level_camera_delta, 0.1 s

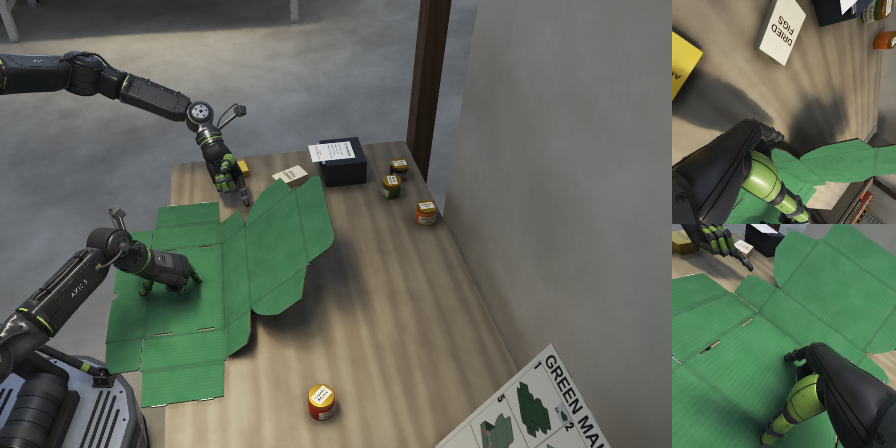R -351 972 882, -14 98 14, 94 8 33, 72, tips 13 -15 121, 21 104 125, 5 40 64, -9 37 59, -21 38 54. L -235 897 1132, 28 1 -96, -34 -93 -11, 70, tips 15 16 122, 18 -98 126, 6 -40 64, -9 -38 58, -21 -37 55. Base. Camera 989, 0 67 75, 100 -1 0

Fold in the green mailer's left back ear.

R497507497498500503499t501500500i497500500m500500500r499500501l501499501 L500500500500500500501t500500499i500496499m500500500r500500501l501500500 B500500500
